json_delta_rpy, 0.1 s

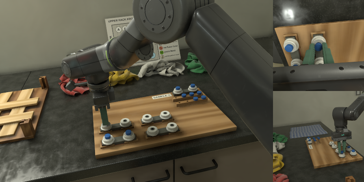R 539 481 924, 0 0 -100, 97 23 0, 17. Base. Camera -99 319 1375, 88 6 -48, 3 -100 -8

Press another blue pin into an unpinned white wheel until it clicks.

{"arm": {"position": {"x": -0.1, "y": -0.1, "z": -2.9}, "grip": 0.00}}
